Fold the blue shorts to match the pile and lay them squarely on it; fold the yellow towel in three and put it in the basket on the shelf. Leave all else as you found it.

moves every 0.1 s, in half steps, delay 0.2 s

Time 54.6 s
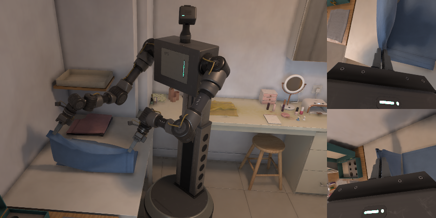C526 R355692559444577470501537593004e431667636 L457720560448576461503547588006e530665532

hold
hold
hold
hold
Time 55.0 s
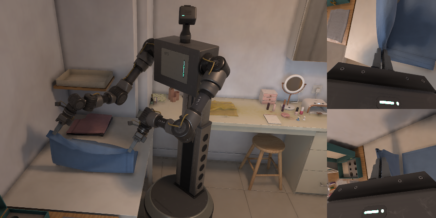C526 R355692559444577470501537593004e431667636 L457720560448576461503547588006e530665532

hold
hold
hold
hold
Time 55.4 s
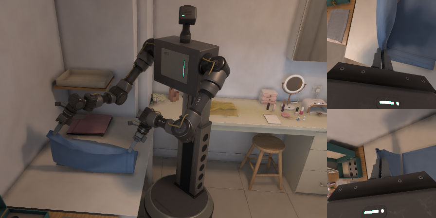C526 R355692559444577470501537593004e431667636 L457720560448576461503547588006e530665532

hold
hold
hold
hold
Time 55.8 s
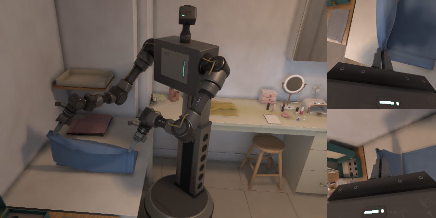C526 R355692559444577470501537593004e431667636 L457720560448576461503547588006e530665532

hold
hold
hold
hold
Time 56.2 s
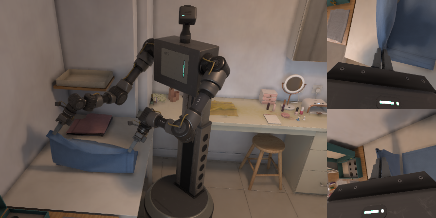C526 R355692559444577470501537593004e431667636 L457720560448576461503547588006e530665532

hold
R500506502500500502500 L502504502
R502514504 L502508502498500500500
R502520506 L502510504
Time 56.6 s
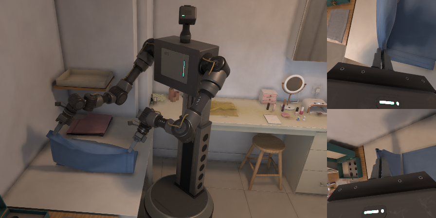C526 R355692559444577470501537593004e431667636 L457720560448576461503547588006e530665532

R500522506 L500510504496500502500
R500524510500502502500 L500512504
R499528512 L500514504496500502500
R501530514498500502500 L502516506
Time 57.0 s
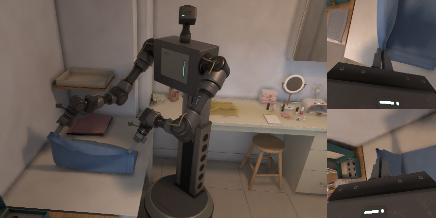C526 R355697560443577470501537593004e432668638 L457722561448575459502549587006e527662531

R499530516498500502500 L502514508496502502500
R501532520 L502516510
R501536524500502504500 L500516510496502502500
R501538528 L501518512496500500500
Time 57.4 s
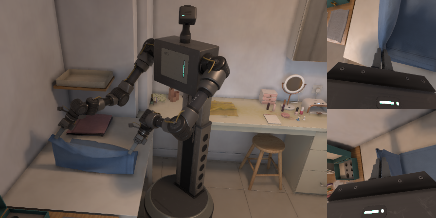C526 R355703563442576470501537593004e434672641 L457725562447573458503551586006e524659531

R500540532 L501518514496500502500
R500538534498500502500 L501518516496500502500
R502542536498500504500 L501516514494500502500
R502542538 L501518518
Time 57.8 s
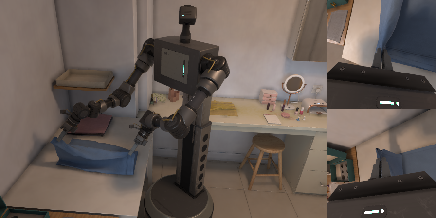C526 R355711569441575471501537593004e436676646 L457729565446572456502553585006e520658534

R500540542500502502500e508520538 L501518518496502502500
R500540546500502502500e508518542 L501518520496502502500
R500542550498502504500 L501518522494502502500
R502540550 L501518524494500502500
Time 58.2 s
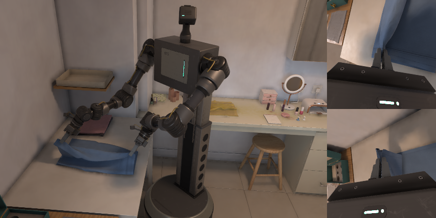C526 R355719577439574471501538593004e438680654 L457733568445570454502556583006e517659538

R502538550 L501518524494500502500
R502536548500500502500 L501516524496500502500
R502536548500502502500 L501516524496500502500
R500534548500502504500 L501516526496502502500
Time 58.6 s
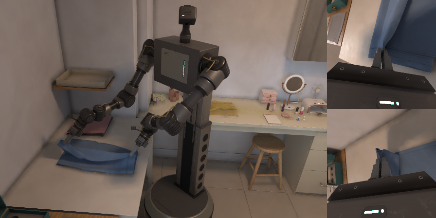C526 R355727587438572470501539592004e442684662 L457737573444567452502559581006e514661544

R500532548 L501516524496502502500
R502532546 L503516526496500502500
R502530544498500502500 L503516524494500502500
R500528544 L503514526
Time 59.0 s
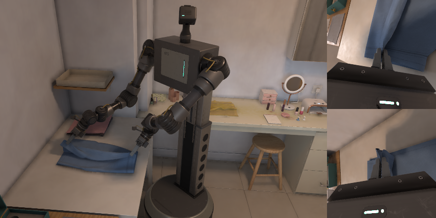C526 R355734597436571471501539592004e445686669 L457740578443565451502561579006e512662550

R500526542 L501512522496502502500
R500522538 L501512520496500502500
R502524536 L501512520496500502500
R498520534 L501510520496500500500
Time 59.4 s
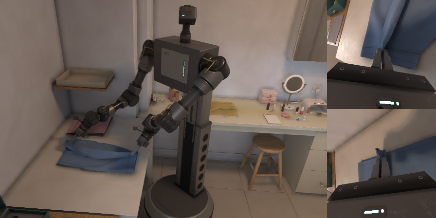C526 R355740605436571470501539592004e447688675 L457743583442563449501564577006e511664556

R500518532 L501510518
R501516528 L501510516496500502500
R499514526 L501508516
R499512524 L501506514
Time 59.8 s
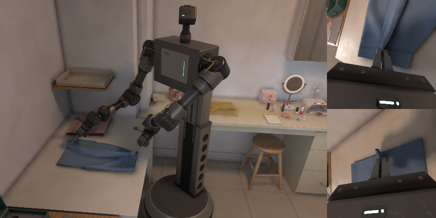C526 R356744612436571470501539592004e448688679 L457745586441562447501565576006e510666562

R501510520 L501506512498500500500
R501506512
hold
hold
